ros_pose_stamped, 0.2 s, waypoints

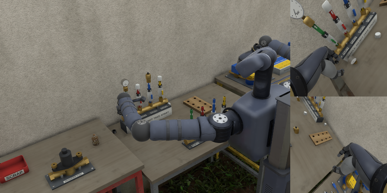R 502 -390 254, 0 1 -100, 87 49 1, 23, tips 15 21 124, 15 73 126, 6 43 74, -10 40 66, -22 39 59. L 629 386 145, 0 1 -100, -93 37 0, 20, tips 15 -22 124, 15 -71 125, 6 -43 74, -10 -40 66, -22 -39 59. Base. Camera -756 1034 1173, 75 -42 -50, -53 -85 -8
right_pose: {position: {x: 0.5021, y: -0.3897, z: 0.2545}, orientation: {x: -0.504, y: -0.864, z: -0.003, w: 0.000}}
right_gripper: {position: 0.0226}
right_thumb: {thumb_x: 0.0149, thumb_y: 0.0207, thumb_z: 0.1243}
right_index: {index_x: 0.0152, index_y: 0.0732, index_z: 0.1256}
right_middle: {middle_x: 0.0062, middle_y: 0.0434, middle_z: 0.0742}
right_ring: {ring_x: -0.0102, ring_y: 0.0404, ring_z: 0.0658}
right_little: {little_x: -0.0215, little_y: 0.0393, little_z: 0.0594}
left_pose: {position: {x: 0.6288, y: 0.3860, z: 0.1447}, orientation: {x: -0.561, y: 0.828, z: 0.006, w: 0.005}}
left_gripper: {position: 0.0199}
left_thumb: {thumb_x: 0.0147, thumb_y: -0.0224, thumb_z: 0.1239}
left_index: {index_x: 0.0153, index_y: -0.0714, index_z: 0.1253}
left_middle: {middle_x: 0.0063, middle_y: -0.0433, middle_z: 0.0740}
left_ring: {ring_x: -0.0097, ring_y: -0.0403, ring_z: 0.0660}
left_little: {little_x: -0.0215, little_y: -0.0394, little_z: 0.0595}
base: {forward: 0.0000, left: 0.0000, turn_left: 0.000}

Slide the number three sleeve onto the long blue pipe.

right_pose: {position: {x: 0.5024, y: -0.3900, z: 0.2543}, orientation: {x: -0.504, y: -0.864, z: -0.003, w: 0.001}}
right_gripper: {position: 0.0225}
right_thumb: {thumb_x: 0.0150, thumb_y: 0.0207, thumb_z: 0.1243}
right_middle: {middle_x: 0.0061, middle_y: 0.0438, middle_z: 0.0736}
right_ring: {ring_x: -0.0102, ring_y: 0.0403, ring_z: 0.0658}
right_little: {little_x: -0.0213, little_y: 0.0394, little_z: 0.0595}
left_pose: {position: {x: 0.6746, y: 0.4077, z: 0.1194}, orientation: {x: -0.582, y: 0.812, z: 0.019, w: 0.028}}
left_gripper: {position: 0.0197}
left_thumb: {thumb_x: 0.0148, thumb_y: -0.0226, thumb_z: 0.1239}
left_index: {index_x: 0.0152, index_y: -0.0707, index_z: 0.1253}
left_middle: {middle_x: 0.0063, middle_y: -0.0434, middle_z: 0.0743}
left_ring: {ring_x: -0.0098, ring_y: -0.0403, ring_z: 0.0658}
left_little: {little_x: -0.0213, little_y: -0.0394, little_z: 0.0595}
base: {forward: 0.0001, left: 0.0000, turn_left: 0.000}
